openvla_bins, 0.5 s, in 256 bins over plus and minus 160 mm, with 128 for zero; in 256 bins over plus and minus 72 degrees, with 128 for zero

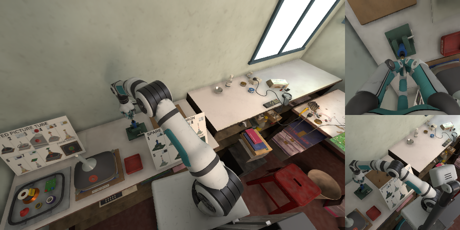R -297 9 941, 4 65 76, -75 52 -41, 2, tips 0 -5 146, 10 -1 147, 6 10 148, -4 9 146, -7 0 146. Base. Camera 942, 0 -63 -77

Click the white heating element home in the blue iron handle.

129 129 132 123 129 127 0 128 128 128 128 128 128 128 128 128 128 128 128 128 128 128 128 128 128
